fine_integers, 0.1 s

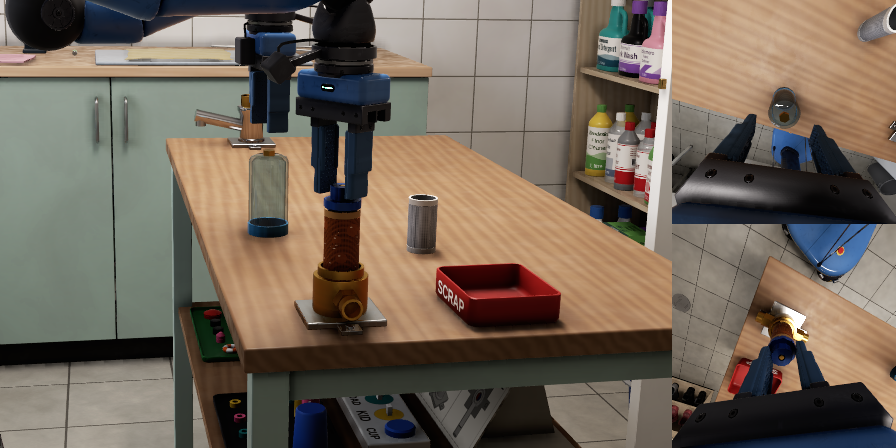R 548 114 152, 0 0 -100, -82 57 0, 34. L 408 466 165, 0 0 -100, 44 -90 0, 75. Base. Camera 669 -1082 408, -10 96 -24, 99 11 3
54825,11371,15207,14546,-27830,38,3396,40834,46559,16505,30574,7084,-47,7489,0,0,0

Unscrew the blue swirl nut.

54845,11384,15273,7653,-30446,32,3396,40821,46555,16518,30562,7080,-63,7489,0,-6,-3
